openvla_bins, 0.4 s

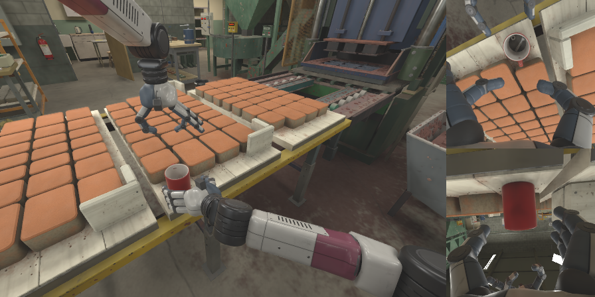R -109 117 567, -55 -12 83, -81 34 -49, 103, tips 0 -61 145, 23 59 147, 0 60 147, -23 60 147. L -167 -48 549, 0 82 57, -98 10 -15, 48, tips 0 34 129, 23 -102 129, 0 -32 131, -23 -103 129. Camera 1284, 0 -82 -57

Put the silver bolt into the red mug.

140 130 111 128 128 128 210 128 128 128 128 128 128 128 128 128 128 128 128 128 128 128 128 128 128 96 128 128 128 128 128 128 128 128 128 128 128 128
